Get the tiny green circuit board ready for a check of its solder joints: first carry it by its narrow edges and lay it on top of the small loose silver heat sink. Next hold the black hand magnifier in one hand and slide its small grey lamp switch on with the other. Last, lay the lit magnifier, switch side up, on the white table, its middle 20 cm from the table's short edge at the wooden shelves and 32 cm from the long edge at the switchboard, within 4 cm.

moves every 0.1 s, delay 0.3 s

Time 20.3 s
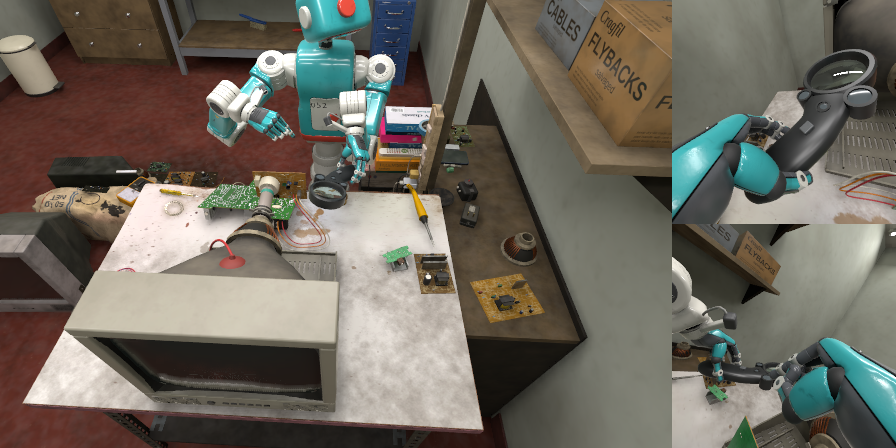C550 R477629419570571491549443434000t514529553i511532582m504529549r493526544l485526540e429654466 L507650412456581462438503578039t508493582i515442583m504447582r493472537l485472534e520670462

R517497499488487505500 Lt504474494i499515498
R516498498488487504500 L501499501
R516500496488487504500
R517502494490489504500
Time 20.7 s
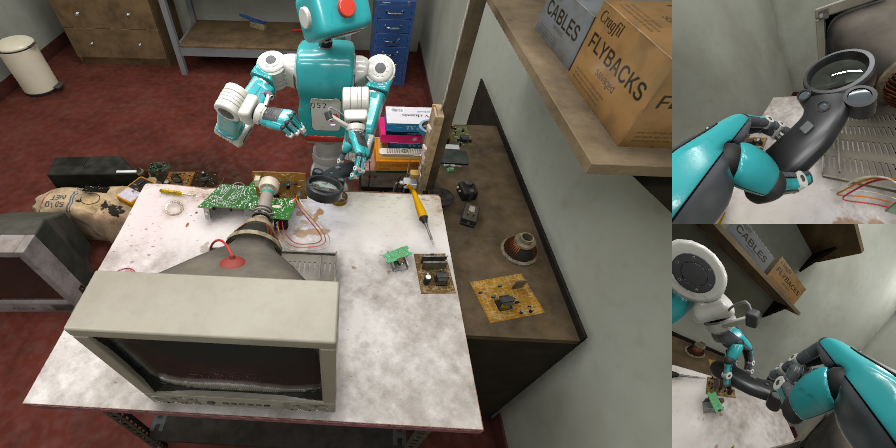C550 R484627418567574492565437457000t514529553i511532582m504529549r493526544l485526540e435651461 L506647411454580462441504580039t508493582i515442583m504447582r493472537l485472534e518668462

R519505491493493503500
R520510487497496502500
R520513484
R517514484
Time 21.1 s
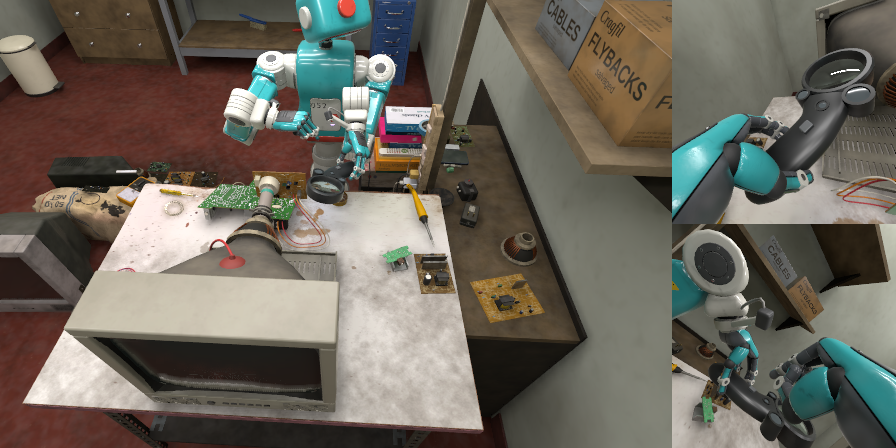C550 R491628415564577491574436479000t514529553i511532582m504529549r493526544l485526540e442647458 L506647411454580462441504580039t509493582i515442583m504447582r493472537l485472534e518668461

R513513487
R508508493
hold
hold
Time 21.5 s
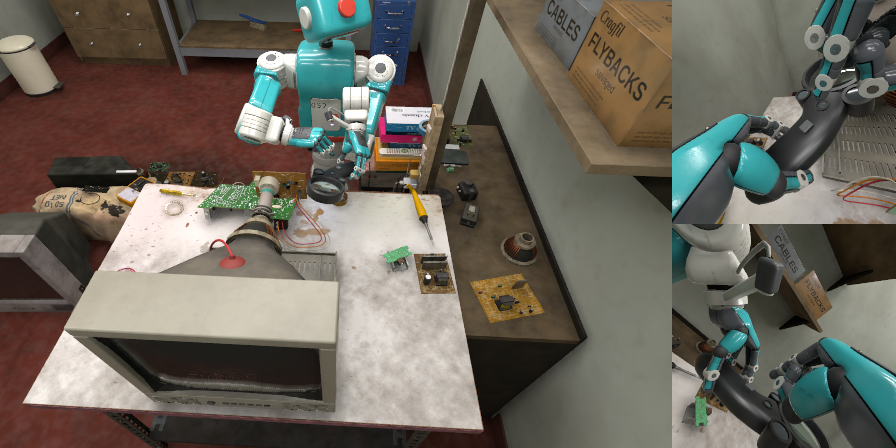C550 R499634407563577491575437481000t514529553i511532582m504529549r493526544l485526540e450644455 L506647411454580462441504580039t509493582i515442583m504447582r493472537l485472534e518668461

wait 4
R499499504 L500499501
hold
hold
R500500503
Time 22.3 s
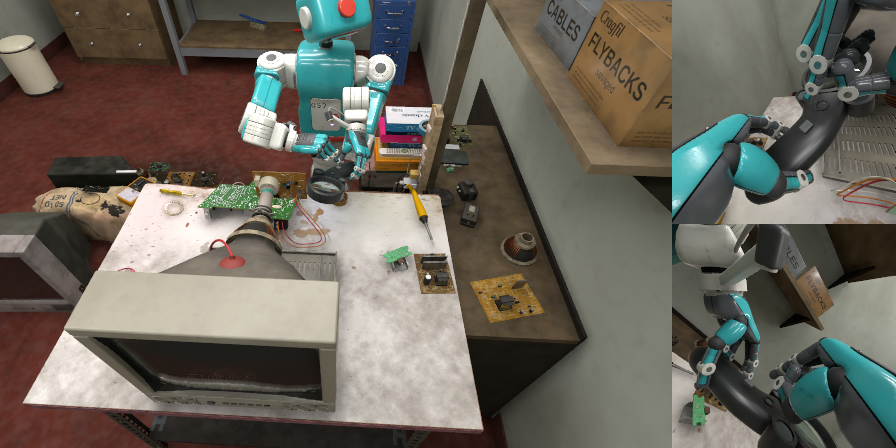C550 R500635406563577491575437481000t514529553i511532582m504529549r493526544l485526540e452644455 L506647411454580462441504580039t509493582i515442583m504447582r493472537l485472534e518668461

Lt502475494
hold
R502502505
R507507510
R509511513
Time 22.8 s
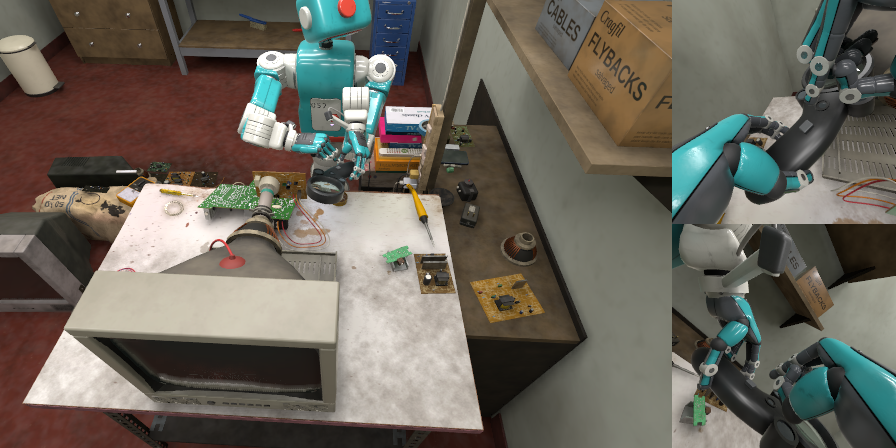C550 R500635406563577491575437481000t514529553i511532582m504529549r493526544l485526540e451644455 L506647411454580462441504580039t509493582i515442583m504447582r493472537l485472534e518668461

R509512512
R506511508
R502510504
R499506500
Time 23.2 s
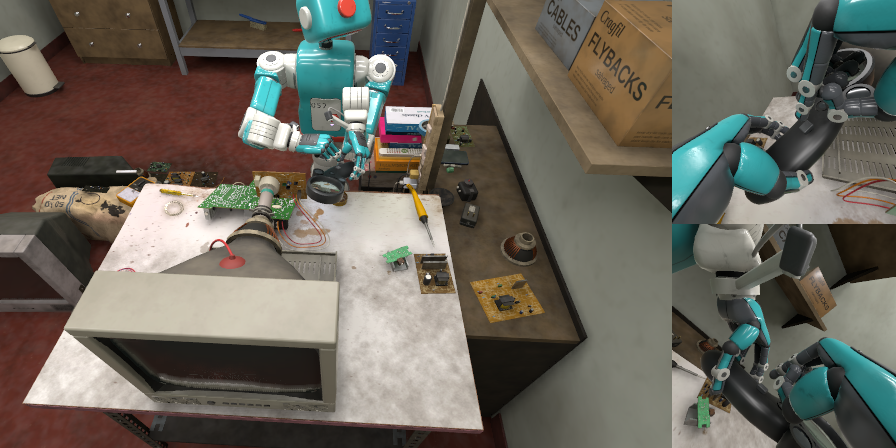C550 R502638409563577491575437481000t514529553i511532582m504529549r493526544l485526540e451648456 L506647411454580462441504580039t509493582i515442583m504447582r493472537l485472534e518668461

R498502499
R497499499
R496498499
R496497498
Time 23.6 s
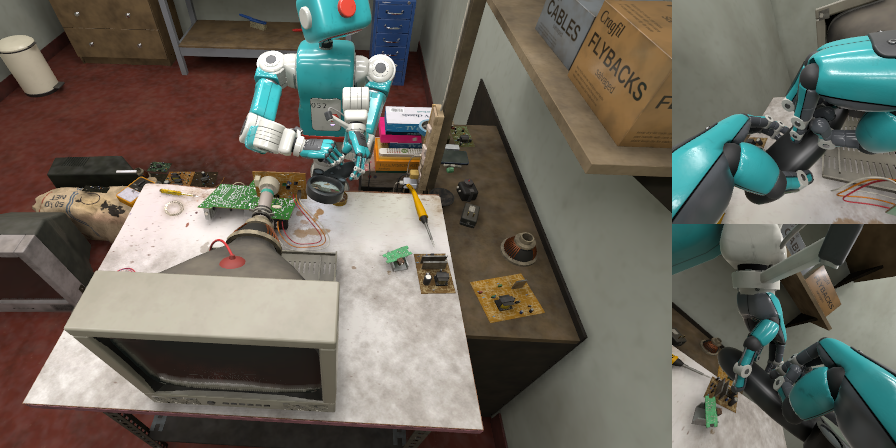C550 R503642410563577491575437481000t514529553i511532582m504529549r493526544l485526540e451652457 L506647411454580462441504580039t509493582i515442583m504447582r493472537l485472534e518668461

R496497498i500499500
hold
R499499501
R500498502
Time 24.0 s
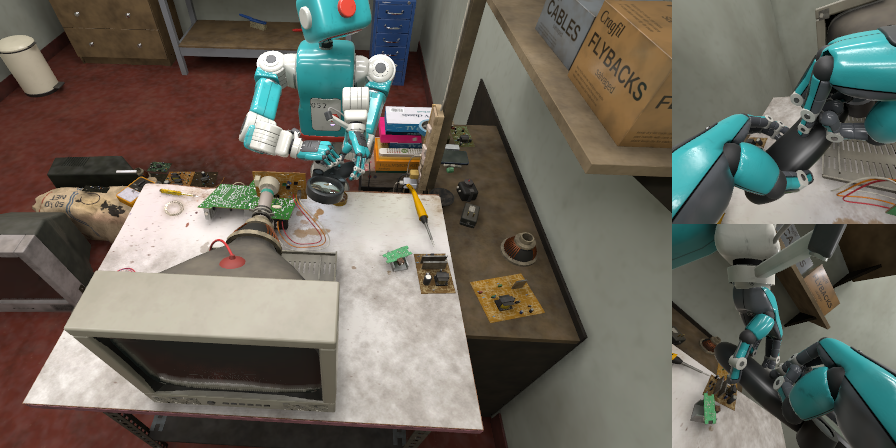C550 R502641408563577491575437481000t514529553i511532582m504529549r493526544l485526540e451651456 L506647411454580462441504580039t509493582i515442583m504447582r493472537l485472534e518668461

R502495504i500498499
R501491506 Lt500475494i500515499m500506499
R499488506
R496484506
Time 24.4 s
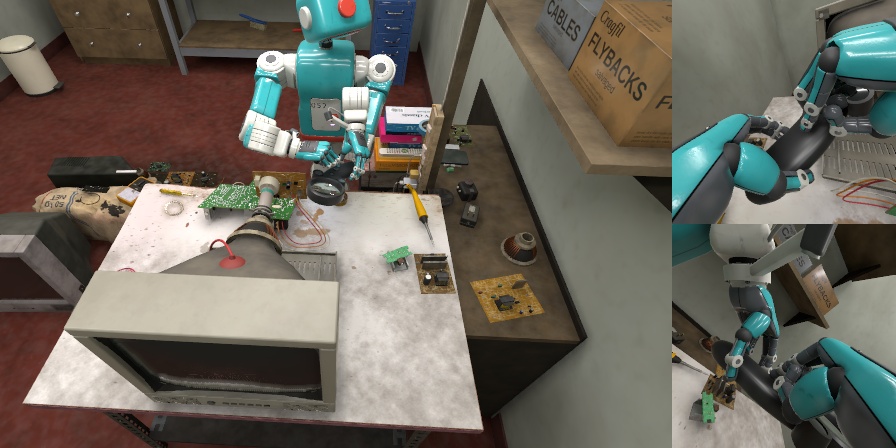C550 R501641408563577491575437481000t514529553i511533583m504529549r493526544l485526540e451650456 L506647411454580462441504580039t510493582i515442583m504447582r493472537l485472534e518668461

R494482506i500501501
R495485506
hold
hold
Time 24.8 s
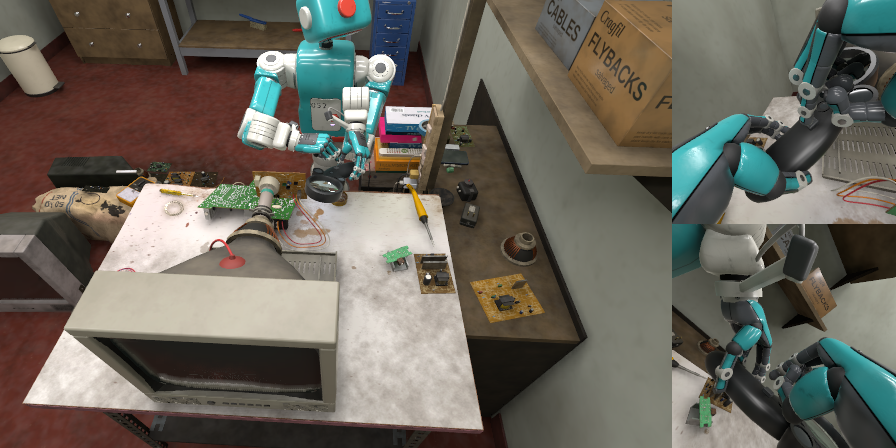C550 R501636409563577491575437481000t514529553i512531582m504529549r493526544l485526540e450648456 L506647411454580462441504580038t508493582i515442583m504447582r493472537l485472534e518668461

Lt504475494
hold
R499498503
R493493509
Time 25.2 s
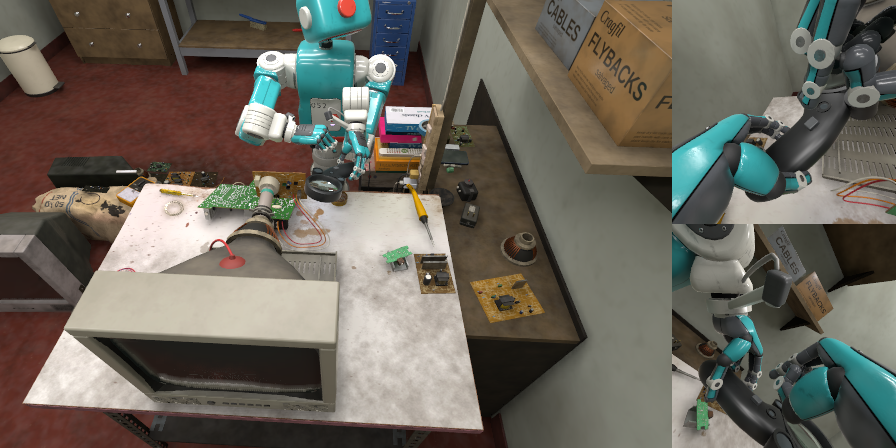C550 R499632410563577491575437481000t514529553i512532582m504529549r493526544l485526540e449646456 L506647411454580462441504580038t508492582i515442583m504446582r493472537l485472534e518668461

R485487515 L501501500
R477483523 L505508493502496499500
R473482528 L509516485505492497500e511500497
R473483531500500500500 L513523478507489496500e517499495
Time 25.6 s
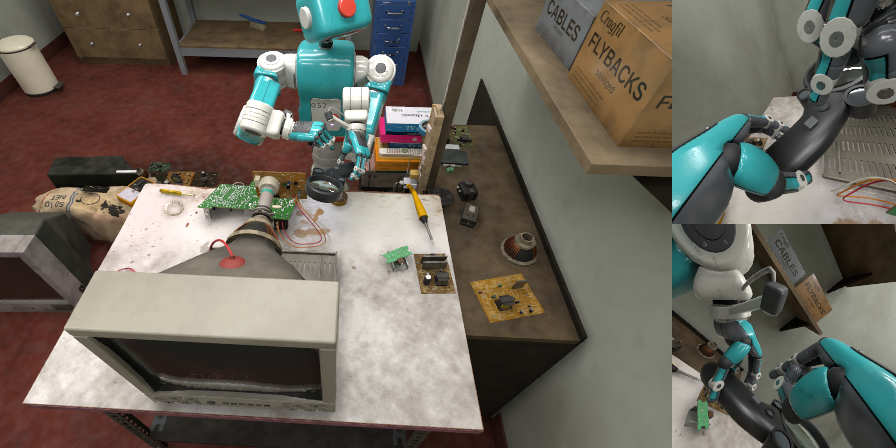C550 R497631412563577491575437481000t514529553i512532582m504529549r493526544l485526540e448646456 L506647411454580462441504580038t508492582i515442583m504446582r493472537l485472534e518668461

R475485532 L515528474508487495500e517496493
R477487533 L516532474509486494500t505475494m499507499e515494493
R477487533500500500500 L514535476509486494500e512493493
R477487533 L513536480507489496500e508496496
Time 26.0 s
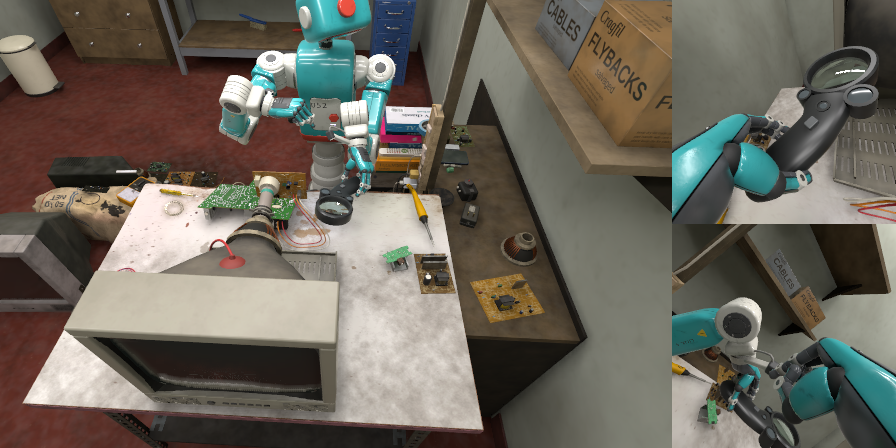C550 R486623423563577491575437481000t514529553i512532582m504529549r493526544l485526540e439647458 L510655403462585464431501573038t508492582i515442583m504446582r493472537l485472534e522668461

R477488533 L511538484504493498500
R481490528 L509539488503495498500
R487493521 L507540491502495498500t502476494i499516498
R493496511 L506541492502496499500
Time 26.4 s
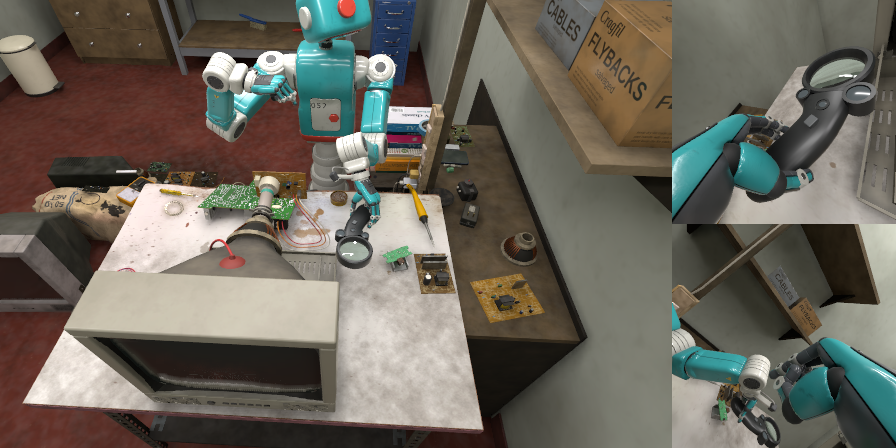C550 R477618437563577490575437481000t514529553i512532582m504529549r493526544l485526540e430648463 L516671393475592469420498560038t510492582i515441583m503447583r493472537l485472534e527666458

L506541492502496499500e500494496
R501499502 L505536493502496499500e500489493
L505529496502497499500e498487492
L503521499501498499500e497489494
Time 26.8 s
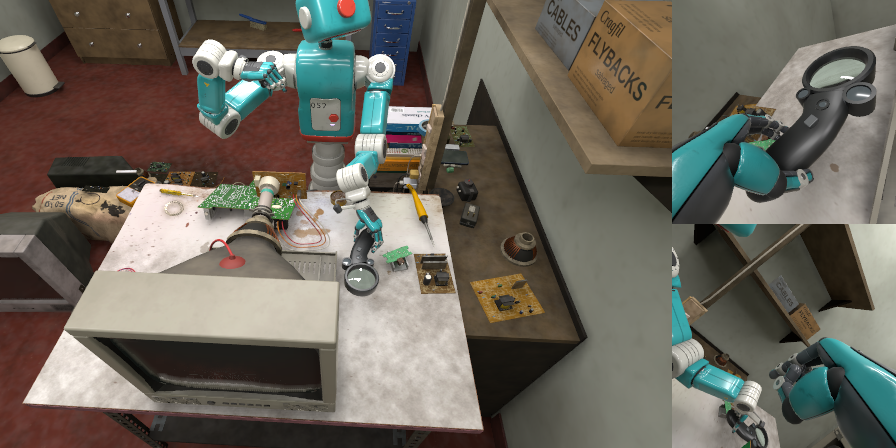C550 R471616444563577491575437481000t514529553i512532582m504529549r493526544l485526540e425648466 L518689388479593471416498554038t510492582i515442583m503447583r493472537l485472534e527668459

L502515501
L502511502
L501510503
hold
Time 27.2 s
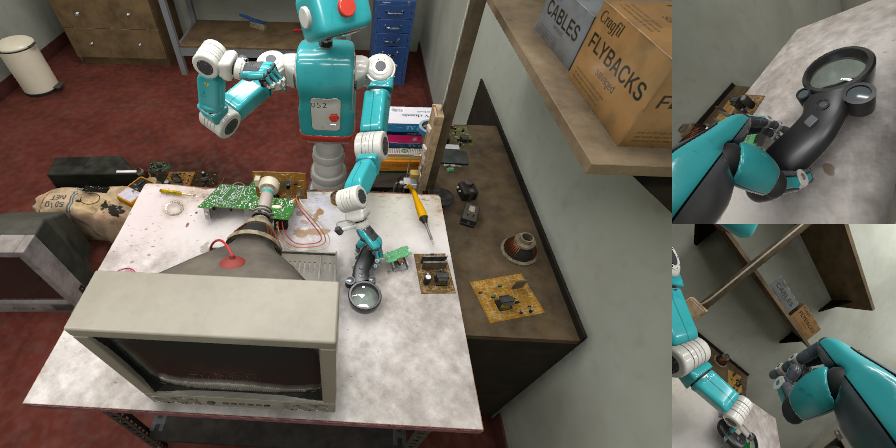C550 R471616444563577491575437481000t514529553i512532582m504529549r493526544l485526540e425647466 L520701386482594472414498551038t510492582i515442583m503447583r493472537l485472534e526665457

R501500501 L501502504
hold
Lt501476494
hold
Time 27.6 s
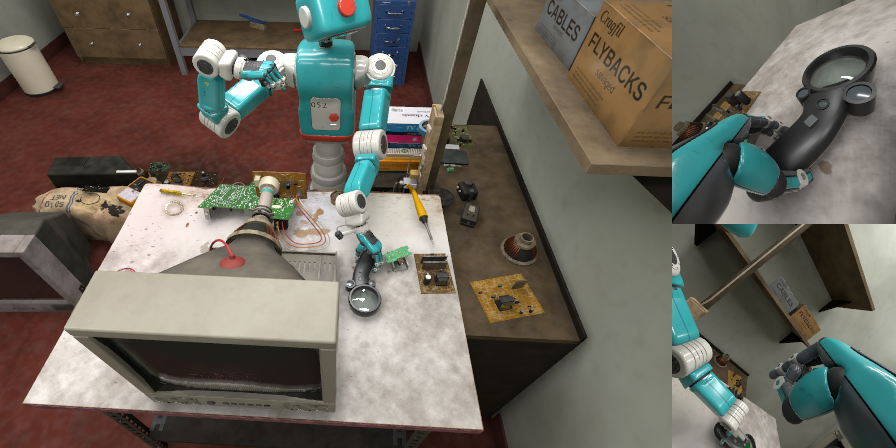C550 R472616444563577491575437481000t514529553i512532582m504529549r493526544l485526540e425647466 L520704386482594472414499551038t510492582i515442583m504447582r493472537l485472534e525663457

hold
hold
R502499500
hold
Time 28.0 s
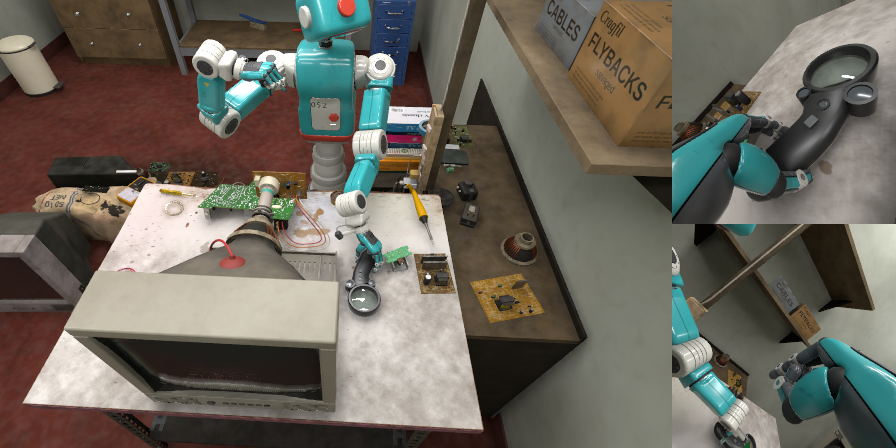C550 R471616444563577491575437481000t514529553i512532582m504529549r493526544l485526540e425648466 L520704386482594472414499551038t509492582i515442583m504447582r493472537l485472534e525663457

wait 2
Lt501487498i500508500m500503500
Lt500501500i500501500m500501500
Lt500502500i500498500m500498500
Lt500503500i500496500m500496501
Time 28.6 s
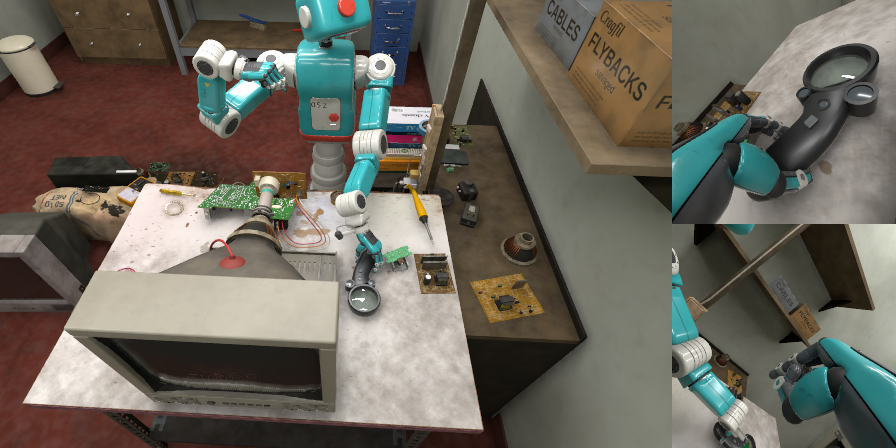C550 R472616444563577491575437481000t514529553i512532582m504529549r493526544l485526540e426647466 L520704386482594472414499551038t509492582i515442583m504447582r493472537l485472534e525663457

L501501503t501507500i500493500m500492501r500500501l500500501
Lt501506500i500495500m500490502r500501503l501502502
Lt501503500i500501500m500489502r500501506l500501502
Lt500499500i500504500m499489501r500501506l500501504
